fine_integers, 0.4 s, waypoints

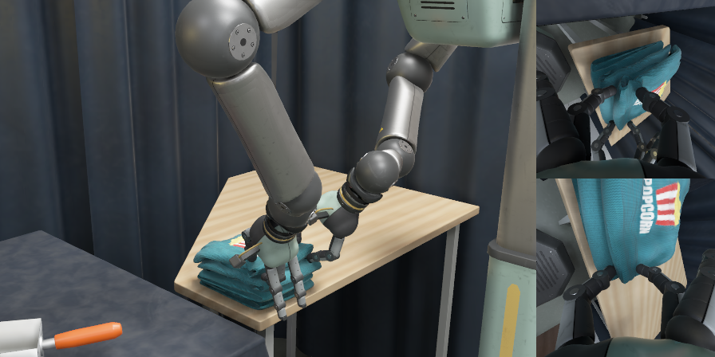R 292 133 841, 63 4 -78, 78 -4 62, 28, tips 0 -23 145, 23 101 130, 0 23 147, -23 102 129. L 302 262 839, 58 -33 -75, 78 -4 62, 28, tips 0 24 145, 23 -103 129, 0 -21 147, -23 -101 130. Base. Camera -456 1121 1353, 63 -73 -29, -76 -66 1
29207,13290,84081,18727,18272,7039,2822,0,-2310,14513,2303,10110,13033,0,2282,14664,-2303,10237,12944,30156,26227,83920,18523,15868,3183,2762,0,2415,14460,2303,-10252,12931,0,-2117,14687,-2303,-10108,13035,0,0,0

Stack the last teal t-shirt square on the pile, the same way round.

26091,13160,84827,18734,18267,7046,2662,0,-2319,14567,2303,10258,12891,0,2128,14713,-2303,10330,12842,26847,26362,84670,18522,15866,3189,2656,0,2290,14477,2303,-10324,12847,0,-2152,14733,-2303,-10257,12892,5,-1,2
